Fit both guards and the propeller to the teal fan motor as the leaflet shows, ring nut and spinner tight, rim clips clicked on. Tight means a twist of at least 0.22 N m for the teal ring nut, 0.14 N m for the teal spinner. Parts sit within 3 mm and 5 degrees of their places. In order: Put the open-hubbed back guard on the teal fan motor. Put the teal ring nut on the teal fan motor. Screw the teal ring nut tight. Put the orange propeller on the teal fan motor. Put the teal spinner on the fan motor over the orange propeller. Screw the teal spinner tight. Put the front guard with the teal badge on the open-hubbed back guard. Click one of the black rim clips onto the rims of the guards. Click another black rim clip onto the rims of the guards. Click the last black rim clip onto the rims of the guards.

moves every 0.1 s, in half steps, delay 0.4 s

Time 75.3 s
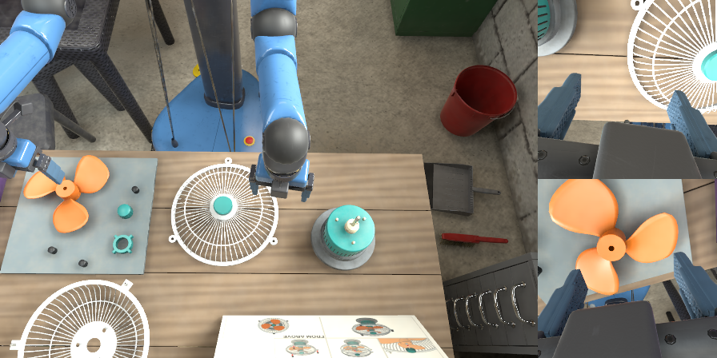C567 R376701337500600500401500516094e388658415 L507701326500600500401500516094e504662404

hold
L507502514498498500500
L516506535496496500500
L526512558496492500500
L535516578496488500500
L540520588496484498500
R500498502 L542520590498482498500
L540518592500482500500
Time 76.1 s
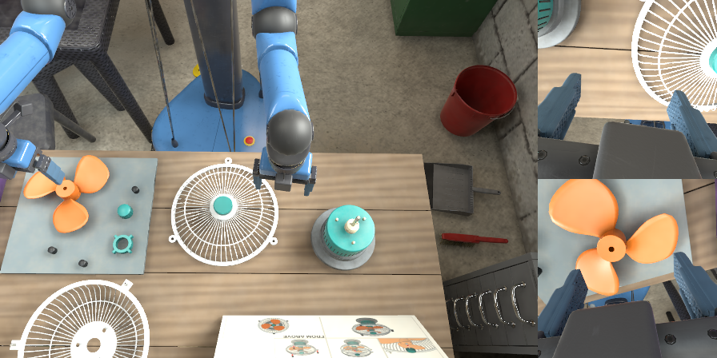C567 R376701337500600500401500516094e388658415 L510702333500600498401500513094e505666412

L538512590502484500500
L533508578504488502500
L524508559508492501500
L514506535
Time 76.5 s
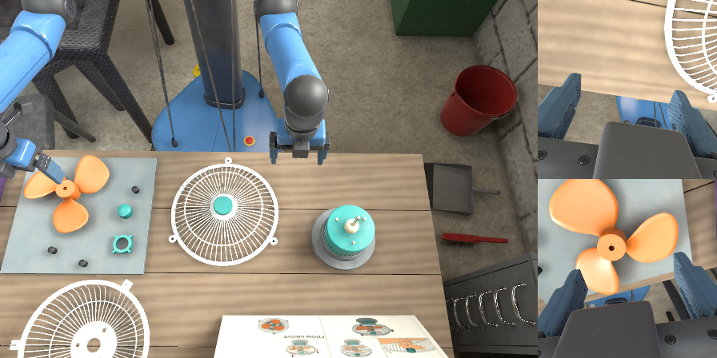C567 R376701337500600500401500516094e388658415 L519706351501600496400501502094e506671426

L505502514504498500500
hold
L500500498
hold
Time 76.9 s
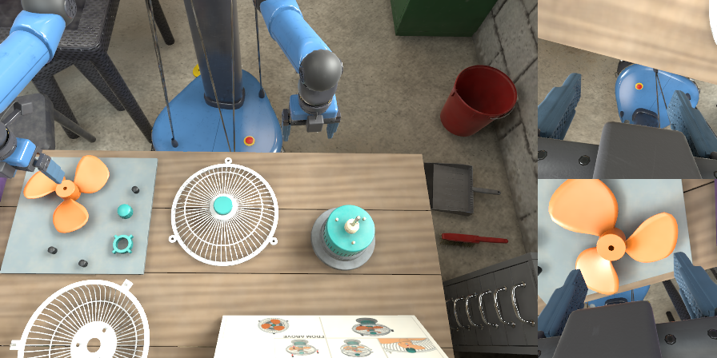C567 R376701337500600500401500516094e388658415 L525708366500600499400500493094e505673440

B501502504
B502508515
B504515529
B506522542
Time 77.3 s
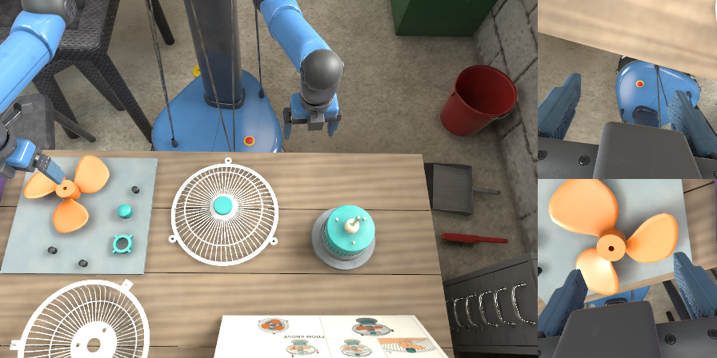C567 R376701337500600500401500516094e388658415 L525708367500600500400500493094e505674441

B507529554
B508533562
B509536568
B509537570
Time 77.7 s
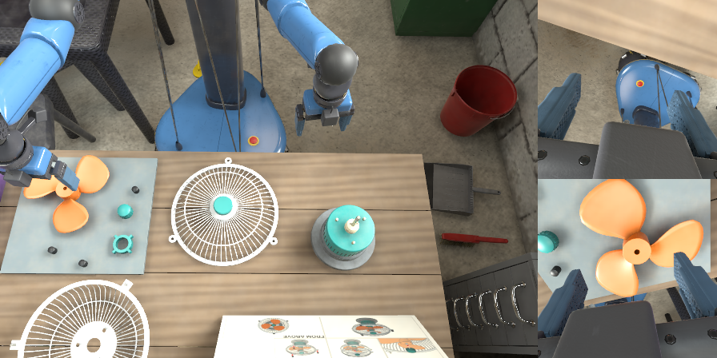C567 R388701331501600500400501510094e394658410 L535708370501600500401501486094e509674441

B508537570
B508534566
B507530559
B506525549
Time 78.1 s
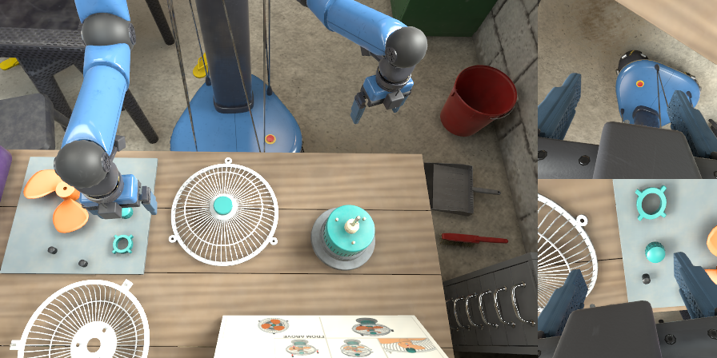C567 R434701315500600500400500490094e421658395 L571708383500600500406500467094e529674447

B505519538
B504512524
hold
hold
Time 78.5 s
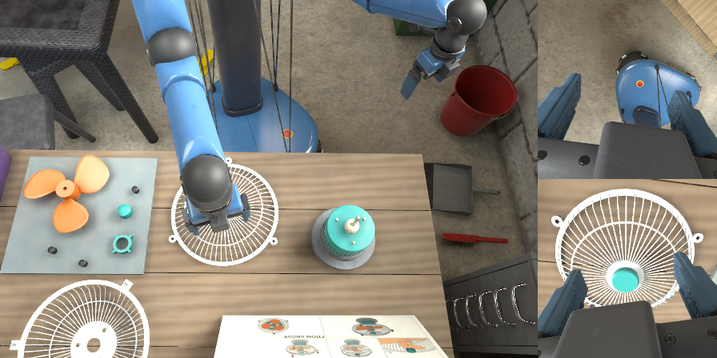C567 R484701310499600500405500469094e459658384 L604709404500600500415500448094e551674460

hold
hold
hold
hold
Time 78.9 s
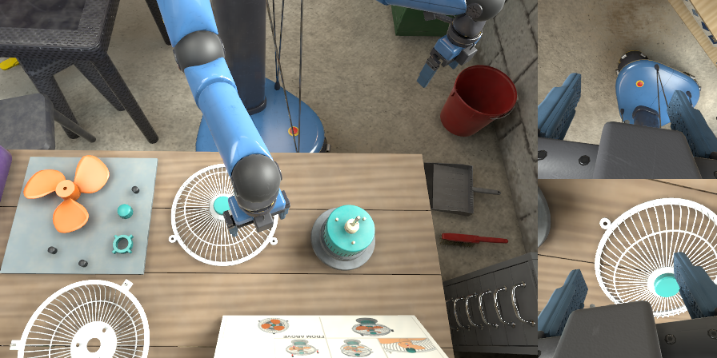C567 R494701310499600500406499465094e466658383 L610709410500600500417499444094e555674463

hold
hold
hold
R476502494500498500460
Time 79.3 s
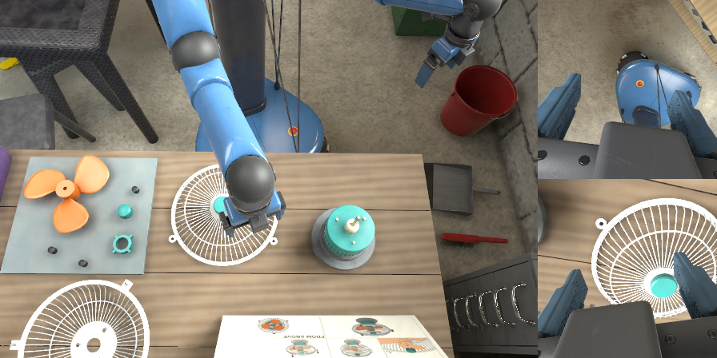C567 R493701310500600500406500465094e466658383 L609708409500600500417500444094e555674463

R451504487500494500460
R429508480498484502460
R412510474498472504460
R404512470496464506460
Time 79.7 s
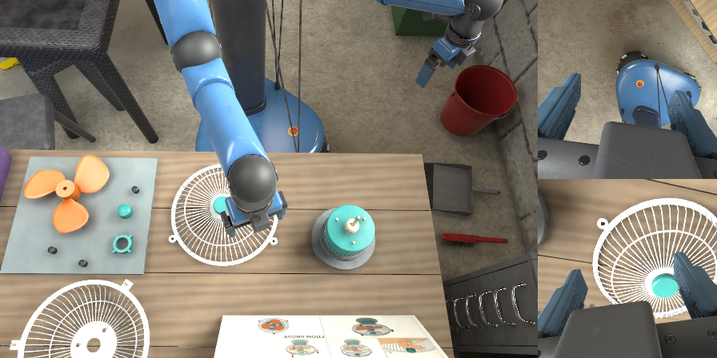C567 R493701310500600500406500465094e466658383 L609708409500600500417500444094e555674463

R402512470494458506465
R400514472494454506500
R402514470494450506500
R404512470492448506500
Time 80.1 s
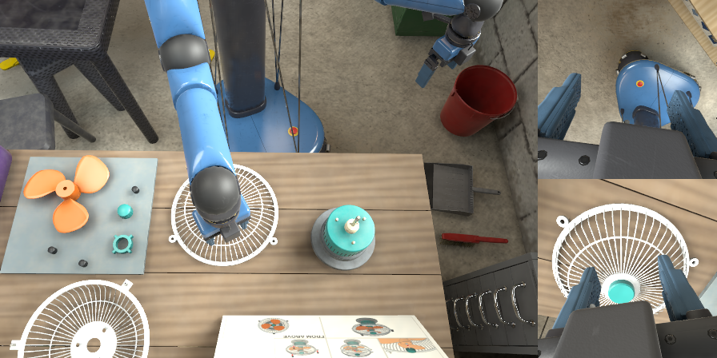C567 R476703305498600499413498451056e460658382 L609708409500600500417500444094e555674463

R404512470492448506500
R404512470492448506500
R404510468490450505500
R404510470492454503500
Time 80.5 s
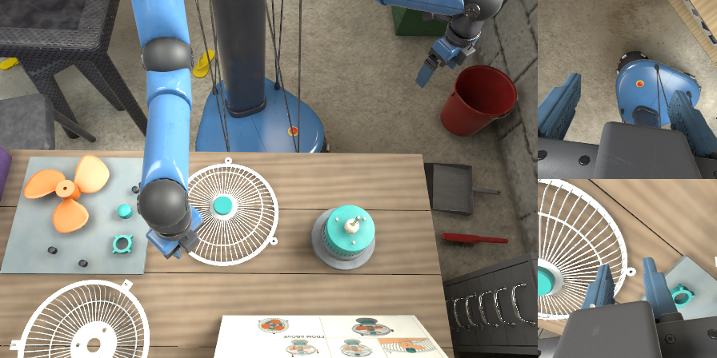C567 R454706298495600493437492423028e452658381 L609708409500600500417500444094e555674463

R406510470492456503500
R408510470492462503500
R414510473494470500500
R431508480496482500500
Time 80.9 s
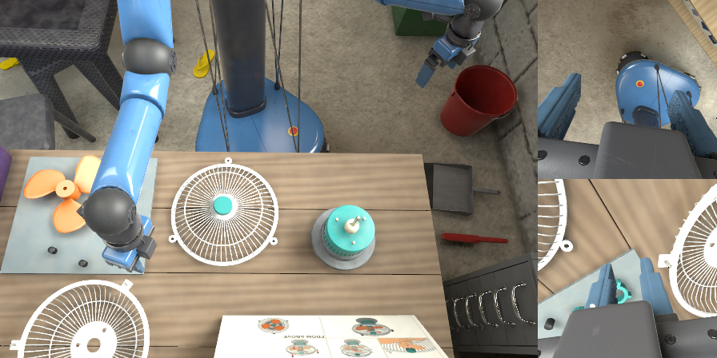C567 R429709290497599485475485404028e441656378 L609708409500600500417500444094e555674463

R451506487
R476502494
R494500498
hold
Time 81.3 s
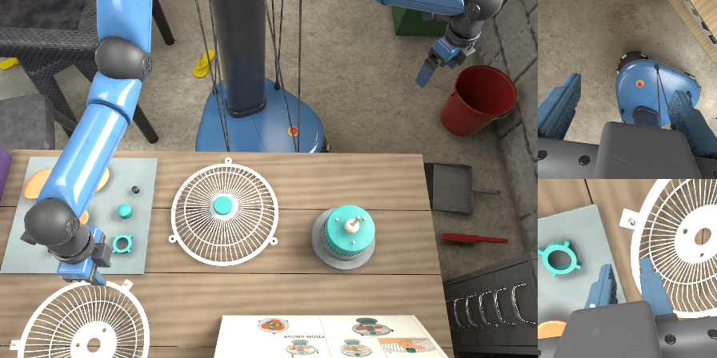C567 R411712285500598480498480402028e431651373 L609708409500600500417500444094e555674463

hold
hold
hold
R502514496
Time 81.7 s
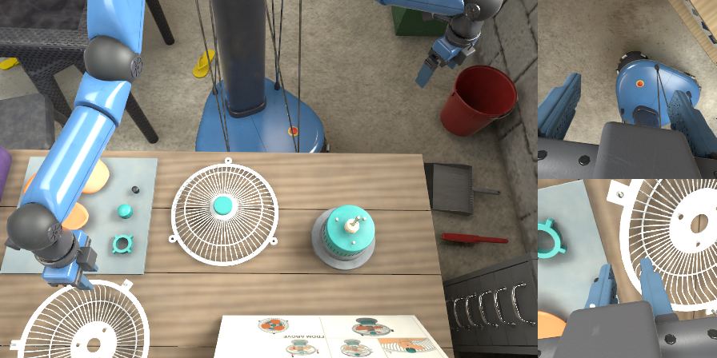C567 R407712284500598480498480402028e430649372 L609708409500600500417500444094e555674463

R504528494
R504528494
R502524496
R500522496
R500522496
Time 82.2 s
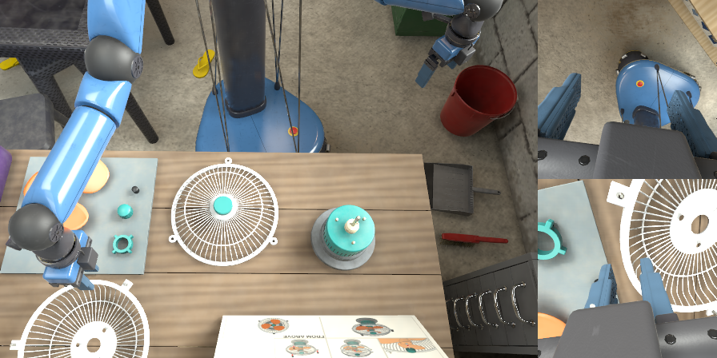C567 R408714283500598480498480402028e430649372 L609708409500600500417500444094e555674463

R500522496
R500520496
R500512496
hold
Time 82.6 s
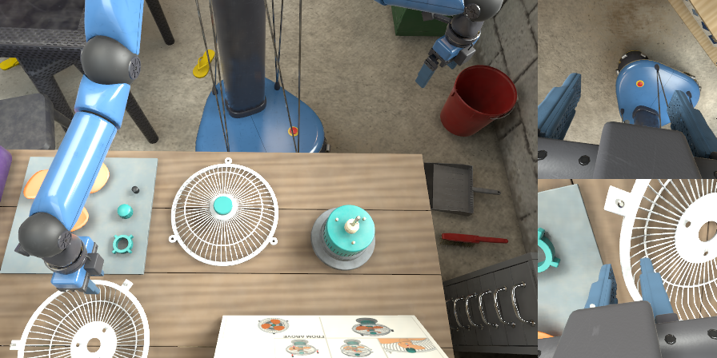C567 R408721282500598480498480402028e429646369 L609708409500600500417500444094e555674463

R500498500
R500498502500500500472
hold
hold
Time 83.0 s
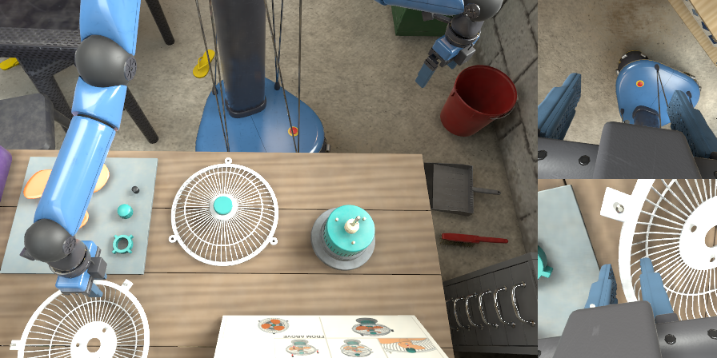C567 R408724281500598480498480402028e429644367 L609708409500600500417500444094e555674463

hold
hold
hold
hold
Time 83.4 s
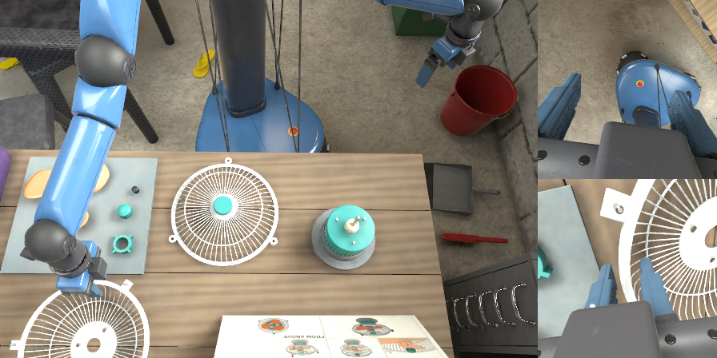C567 R408724281500598480498480402028e429644367 L609708409500600500417500444094e555674463

hold
R500494500
R500474500
R500452500
R500446502
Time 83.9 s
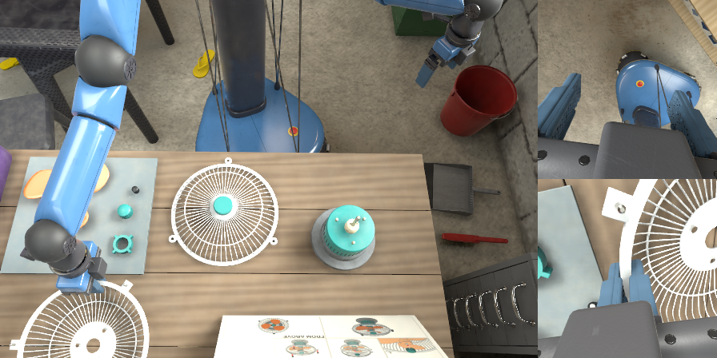C567 R408724281500598480498480402010e429644367 L609708409500600500417500444094e555674463

R500452502
R500470500
R500490500
hold
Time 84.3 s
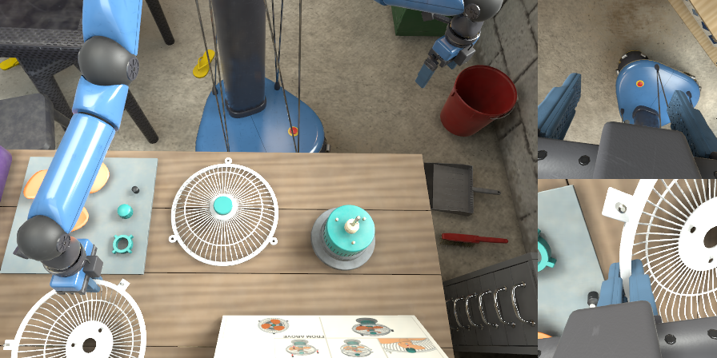C567 R408716281500598481498481402010e430646369 L609708409500600500417500444094e555674463

hold
R517488517
R538474534
R557462548498502502500
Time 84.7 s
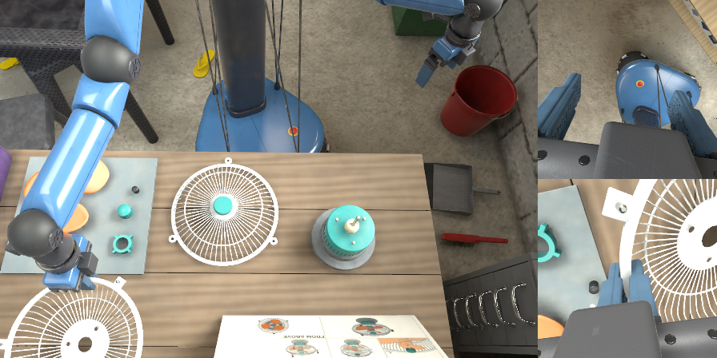C567 R408712281500598481498481402010e430647369 L609708409500600500417500444094e555674463

R570456558498504500500
R578456561498506500500
R582456559500506500500
R584458557500506498500
